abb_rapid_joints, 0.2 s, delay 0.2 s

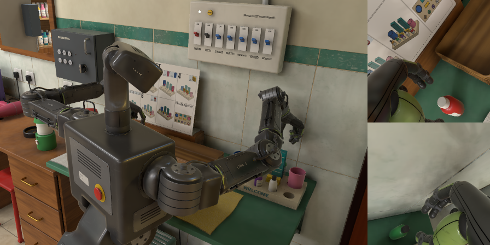R joints 83 5 -48 47 23 -90 53, 704 -130 1027, 3 1 -100, 89 -45 2, 30, tips 15 24 124, 24 69 126, 6 69 125, -10 40 66, -22 39 60. L joints 86 101 -81 113 91 -57 2, 389 463 972, 0 0 -100, -98 18 0, 59, tips 14 -10 124, 24 -84 125, 6 -84 125, -10 -40 66, -22 -39 59. Torso joints 383. Base. Camera -384 -651 1559, 65 66 -39, 72 -69 4
T_ROB_R: MoveAbsJ [82.9,4.9,-48.0,47.2,23.1,-90.3,52.6], vmax, fine, tool0;
T_ROB_R: g_MoveTo 30.0;
T_ROB_R: Set_thumb [15.1,24.2,124.2];
T_ROB_R: Set_index [24.1,69.1,125.6];
T_ROB_R: Set_middle [6.1,69.3,125.1];
T_ROB_R: Set_ring [-10.0,40.0,65.9];
T_ROB_R: Set_little [-21.6,38.9,59.7];
T_ROB_L: MoveAbsJ [86.2,101.3,-81.4,113.2,91.1,-57.2,2.0], vmax, fine, tool0;
T_ROB_L: g_MoveTo 58.9;
T_ROB_L: Set_thumb [14.5,-10.0,124.3];
T_ROB_L: Set_index [24.0,-83.7,125.1];
T_ROB_L: Set_middle [5.9,-84.1,125.2];
T_ROB_L: Set_ring [-9.9,-40.5,65.8];
T_ROB_L: Set_little [-21.6,-39.1,59.1];
Set_torso [383.1];
Set_base [0.0,0.0,0.0];

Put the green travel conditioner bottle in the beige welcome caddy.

T_ROB_R: MoveAbsJ [78.7,6.0,-51.6,48.3,23.6,-85.9,55.9], vmax, fine, tool0;
T_ROB_R: g_MoveTo 30.3;
T_ROB_R: Set_thumb [15.2,23.7,124.2];
T_ROB_R: Set_middle [6.1,69.7,125.1];
T_ROB_R: Set_ring [-10.1,40.0,65.6];
T_ROB_R: Set_little [-21.7,39.6,58.8];
T_ROB_L: MoveAbsJ [86.2,101.3,-81.4,113.1,91.2,-57.2,1.9], vmax, fine, tool0;
T_ROB_L: Set_thumb [14.5,-10.1,124.3];
T_ROB_L: Set_index [24.0,-83.8,125.1];
T_ROB_L: Set_middle [5.8,-84.2,125.2];
T_ROB_L: Set_ring [-9.9,-40.6,65.8];
T_ROB_L: Set_little [-21.2,-39.5,58.9];
Set_base [0.1,0.0,0.0];
